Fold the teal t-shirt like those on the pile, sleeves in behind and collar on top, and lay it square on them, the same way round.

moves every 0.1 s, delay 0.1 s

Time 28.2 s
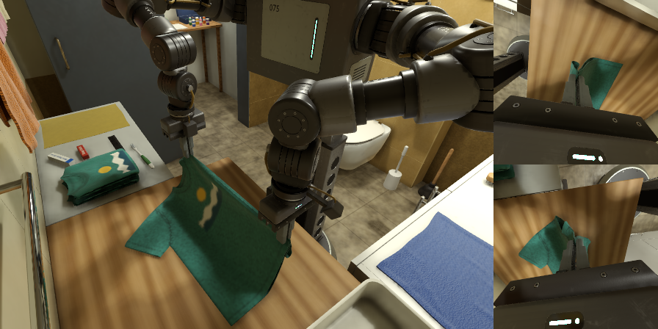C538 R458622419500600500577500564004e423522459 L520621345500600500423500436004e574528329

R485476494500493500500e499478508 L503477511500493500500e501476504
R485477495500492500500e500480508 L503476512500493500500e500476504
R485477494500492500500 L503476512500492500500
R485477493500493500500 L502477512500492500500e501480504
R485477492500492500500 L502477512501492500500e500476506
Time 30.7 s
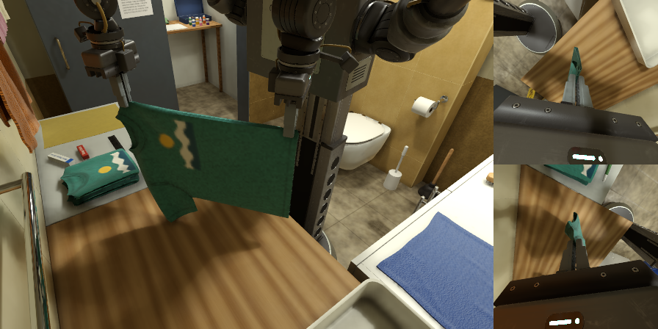C538 R430572402500600500532500595004e433490464 L522572371500600500468500405004e575487343

R499490499500499500500 L500489502500499500500
R500493500
R500497500 L500497501
hold
hold
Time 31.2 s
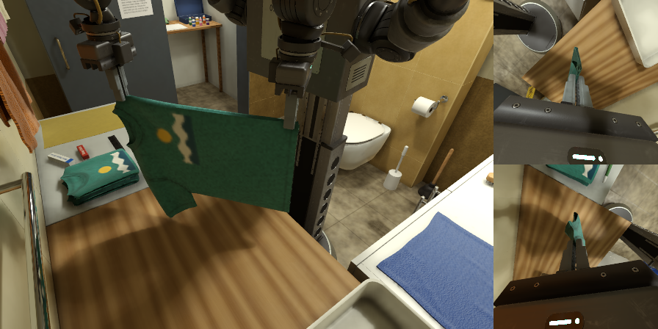C538 R430569402500600500531500595004e435488464 L522569372500600500469500405004e576485345

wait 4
L500500500
hold
hold
hold
R504500514 L505501514e499495504
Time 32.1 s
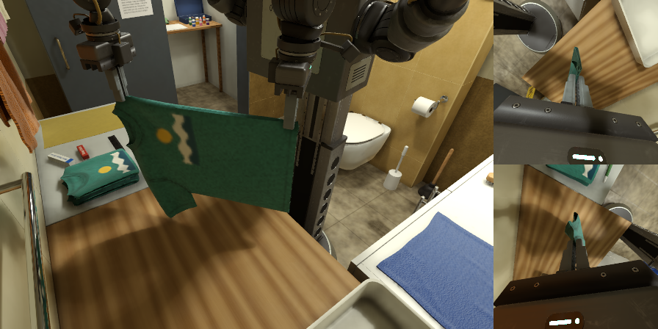C538 R430569402500600500531500595004e435488464 L522569372500600500469500405004e576485345

R508501527 L508502526e496492506
R509502531 L509502530
R507503525e490495520 L507502525
R505504516 L505503516
R503504506 L503505506
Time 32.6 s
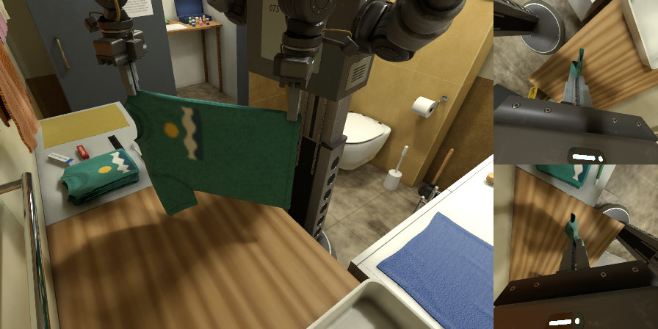C538 R433570413500600500531500595004e430487473 L525570383500600499469499405004e574483347

R500506495500499500500 L500507496
R497507487499499500500 L497508488499500500500
R494508481498500501500 L494508481
R492508477497500501500 L493508476497500501500
R491508474497500501500 L492507474
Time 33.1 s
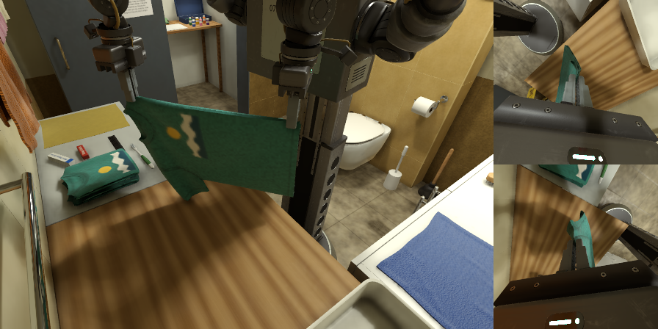C538 R432573408499600498531502595004e429488472 L524574379500600498469498405004e572485346

R492507473497500501500 L492507473497500501500
R492507473 L492507472497500501500e500505497
R492508473497500501500 L492508472497500501500e501501499
R491510474497500501500 L492510474497500501500e499499501
R492514475496500501500 L492513476496500501500e497503499
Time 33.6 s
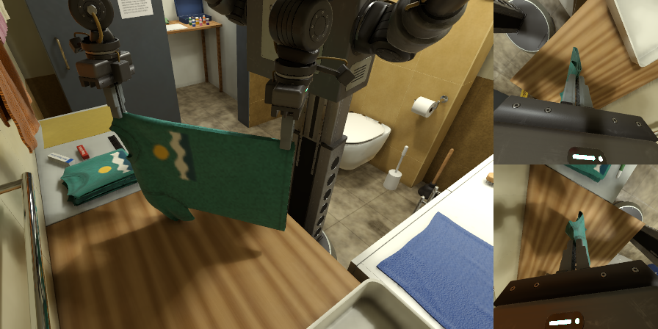C538 R428577395498600494531506595004e433493462 L520578365498600494469494405004e573488343

R492517476496500502500 L492516476496500501500e495508496
R492520477496500502500 L493519476496500501500
R493521477496500502500 L493521477496500502500
R493522477496500501500 L493523478496500502500
R494523479496500501500 L494524479496500502500
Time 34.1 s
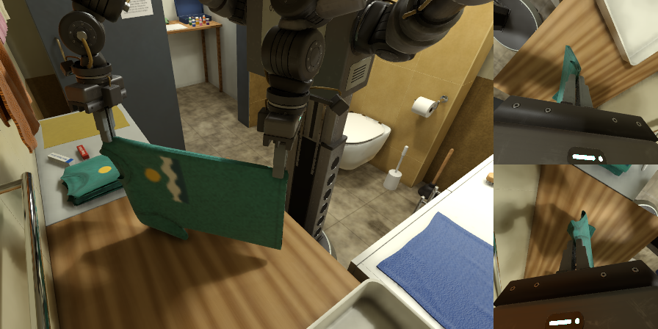C538 R424587383496599488530513594004e435502453 L516587353496599488469487406004e571493341

R494522481496500501500 L495522481496499501500
R496516488497500501500 L496515488e496515494
hold
hold
hold
